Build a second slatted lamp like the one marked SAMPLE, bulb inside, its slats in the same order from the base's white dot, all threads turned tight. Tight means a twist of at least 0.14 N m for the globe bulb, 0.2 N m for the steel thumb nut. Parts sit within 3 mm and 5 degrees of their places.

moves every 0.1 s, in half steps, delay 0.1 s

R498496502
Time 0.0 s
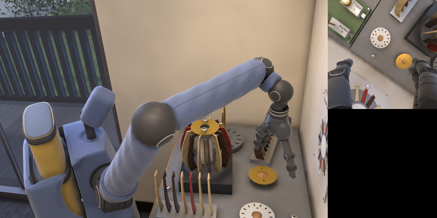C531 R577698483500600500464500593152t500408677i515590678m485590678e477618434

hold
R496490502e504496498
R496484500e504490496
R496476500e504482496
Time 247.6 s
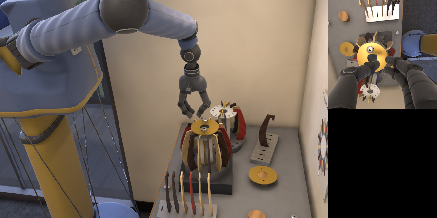C531 R509681542500600502406500534012t500482677i515516678m485516678e466547457

R425498397497492499500
R426498399497492497500
R424500399495490498500e395518412
R424504399497490499500e386522417
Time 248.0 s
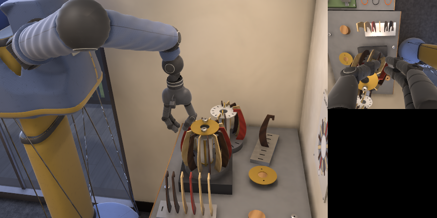C531 R493681519503600501404503527012t500482677i515516678m485516678e445548436

R427512401497492499500e380534417
R435538413497492499500e399552432
R445570428497492499500e424562446
R468592456
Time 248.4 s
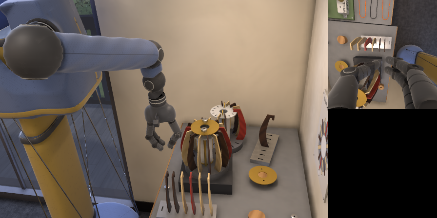C531 R478688499505600501402504521012t500482677i515516678m485516678e421555419

R488600483
R498584501
R499558504497500499500e505558490
R498528505e491548486
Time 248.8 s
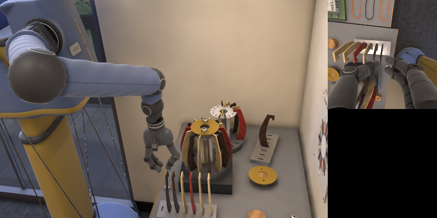C531 R476707495504600500402504519012t500482677i515516678m485516678e420568416

R492508503
hold
hold
R501498504
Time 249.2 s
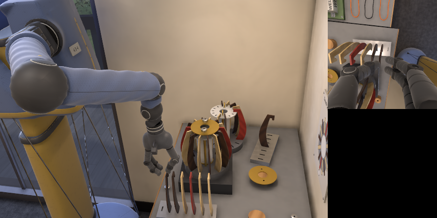C531 R475710495505600500402505520012t500482677i515516678m485516678e420573414

hold
hold
R499498503
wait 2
R499504504e497514497
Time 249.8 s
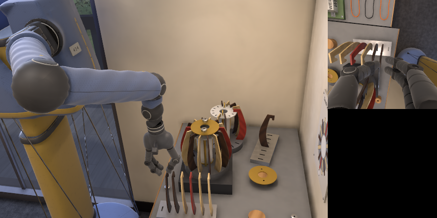C531 R475710495505600500402505519012t500482677i515516678m485516678e420573415

R502512506e499526496
R501514504e496530495
R499512503e491528493
Re489520493
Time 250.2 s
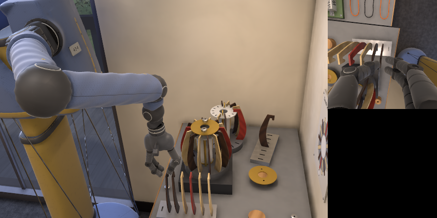C531 R476712495505600500402505519012t500482677i515516678m485516678e421577414

R497500503
R493498505
R489496504e485518493
R487496505e479524488
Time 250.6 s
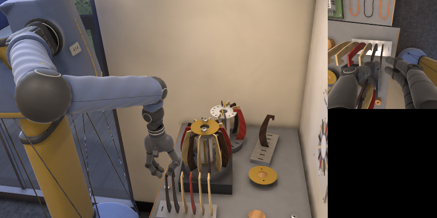C531 R475713495505600500402505519012t500482677i515516678m485516678e420579414

R487498505e479522488
Re487516494
R497496503
R499486503
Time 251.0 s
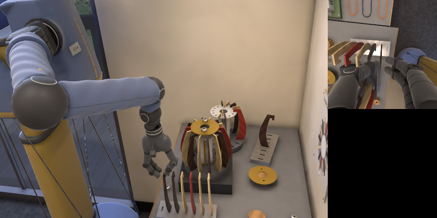C531 R473713496505600500402505520012t500482677i515516678m485516678e418583413

R501478502
R503480501
R507486502
hold
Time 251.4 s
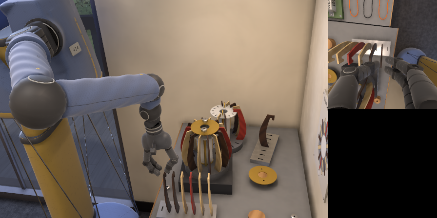C531 R474710495505600500402505519012t500482677i515516678m485516678e417582412

hold
hold
R499496503
hold
R496494501
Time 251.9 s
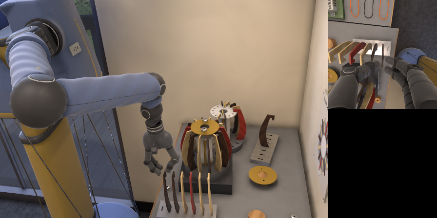C531 R475710495505600500402505519012t500482677i515516678m485516678e418581412

hold
hold
hold
R497514503
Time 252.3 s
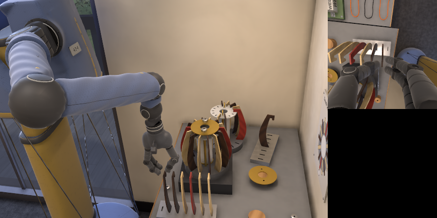C531 R475709495505600500402505519012t500482677i515516678m485516678e417581412

R495530504
R495532504
R497524503
R499514503
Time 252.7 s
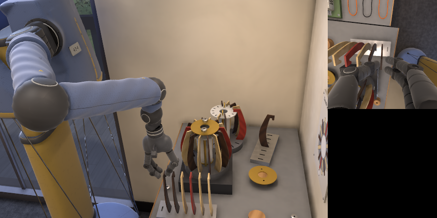C531 R474715495505600500402505519012t500482677i515516678m485516678e418584413

hold
hold
hold
Rt500505500i500496500m500494500
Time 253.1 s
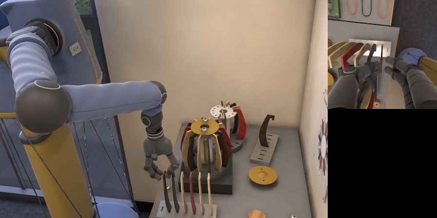C531 R474717495505600500402505519012t500482677i515516678m485516678e419585413

hold
Rt500506500i500496500m500494500
Rt500500499i500495500m500494499
Rm500499499
